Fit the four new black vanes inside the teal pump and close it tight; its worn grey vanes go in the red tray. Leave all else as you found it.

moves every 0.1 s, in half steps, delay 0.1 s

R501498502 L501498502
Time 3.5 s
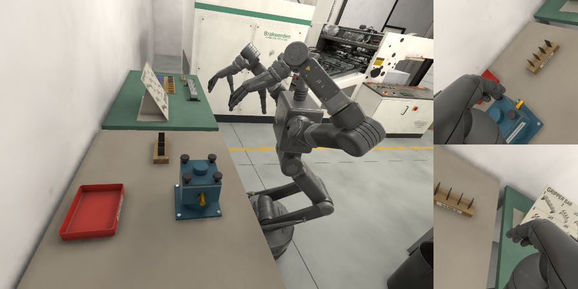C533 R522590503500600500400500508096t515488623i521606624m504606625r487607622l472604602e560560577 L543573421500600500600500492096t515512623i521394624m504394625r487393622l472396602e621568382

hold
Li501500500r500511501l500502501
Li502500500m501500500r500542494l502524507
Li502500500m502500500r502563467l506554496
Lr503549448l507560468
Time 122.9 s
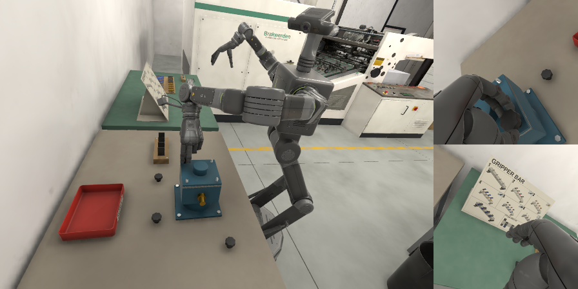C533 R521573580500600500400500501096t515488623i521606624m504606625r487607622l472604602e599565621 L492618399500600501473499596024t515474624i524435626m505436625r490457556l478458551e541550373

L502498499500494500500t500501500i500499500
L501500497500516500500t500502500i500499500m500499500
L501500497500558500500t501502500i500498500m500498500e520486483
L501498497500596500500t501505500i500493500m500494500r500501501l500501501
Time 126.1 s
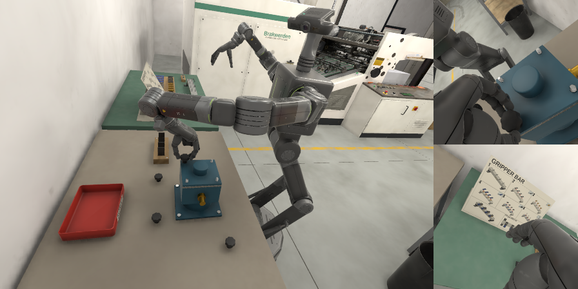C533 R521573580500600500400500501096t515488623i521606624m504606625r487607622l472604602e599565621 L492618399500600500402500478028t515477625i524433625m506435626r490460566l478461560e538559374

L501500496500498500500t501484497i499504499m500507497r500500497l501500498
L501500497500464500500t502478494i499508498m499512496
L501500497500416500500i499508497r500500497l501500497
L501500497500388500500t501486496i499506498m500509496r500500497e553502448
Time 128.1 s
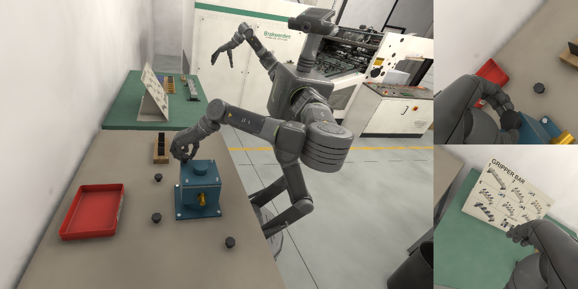C533 R521573580500600500400500501096t515488623i521606624m504606625r487607622l472604602e599565621 L492618399500600501600500509024t515473624i524434625m507435625r489458556l478458551e576561349

L503498501497390499500e404470547
L501500502497384499500
L501498502497382499500e401480565
L500498500497380499500e410484568
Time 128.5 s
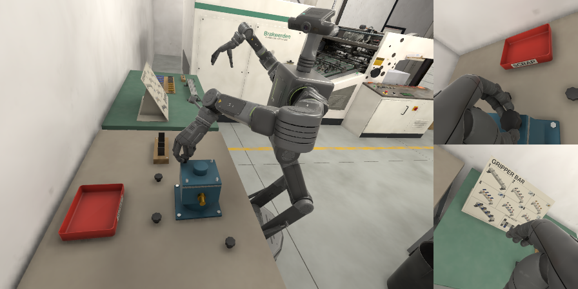C533 R521572580500600500400500501096t515488623i521606624m504606625r487607622l472604602e599565621 L492618399500600502563499578024t515473624i524434625m506435625r489458556l478458551e559555358

L500500500497382499500e424476570
L500500500499382498500t503481495i499508498r500499500e436466570
L500498500499408498500t501491498i499504499m500506498e459472551
L500498500497450499500t500501500i500499500m500500501r500501500
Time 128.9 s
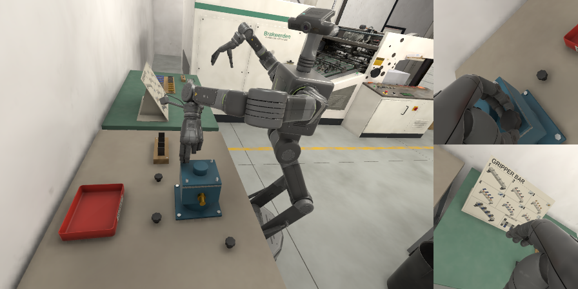C533 R521573580500600500400500501096t515488623i521606624m504606625r487607622l472604602e599565621 L492618399499600501480499598024t515474624i524434625m506436625r489457556l478458551e542550372

Lm500499500r500501500
L502498499500504500500t500501500i500498500m500499500
L501500497500538500500t501502500i500498500m500498499
L501500497500582500500t500503500i500497500m500497500e532490469
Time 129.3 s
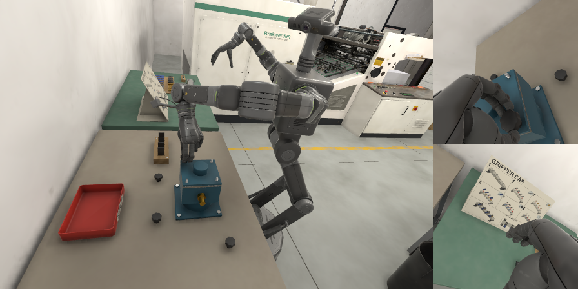C533 R521573580500600500400500501096t515488623i521606624m504606625r487607622l472604602e599565621 L492618399500600500461500592028t515476624i524432625m507433626r490458556l478458551e540549375

L501498497500610500500t500503500m500496500
L502498499500618500500i500499500m500497500l500500501e566498442
L502498499502618499500i500499500m500497499r500501502l500501501
L502498499502618499500i500499500r500501506l501502503
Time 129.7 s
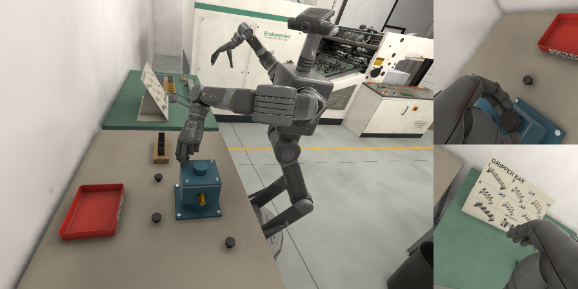C533 R521573580500600500400500501096t515488623i521606624m504606625r487607622l472604602e599565621 L492618399500600500532500595034t515478624i524430625m507429626r490458556l478458551e550548365

L501500497501616502500i500498500m500499500r500501505l501502506
L501500497501610502500l501501503
L501498497500604500500r500500502l500500502
L499498498500592500500r500500502l500500502
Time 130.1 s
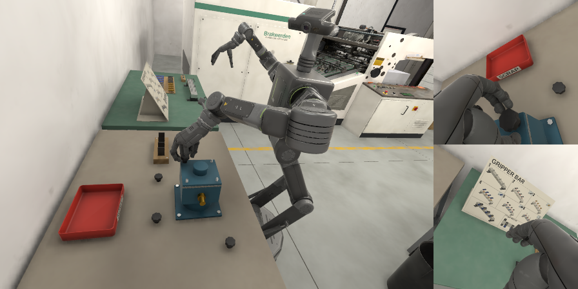C533 R521573580500600500400500501096t515488623i521606624m504606625r487607622l472604602e599565621 L493618399501600500593499537036t515479624i524428625m507428625r490459561l478460556e570555352

L497500499503584501500r500500502
L497500499503580501500r500500502
L497498497502576499500r500500502l501500501
L497498497500574500500r500500502l501500501
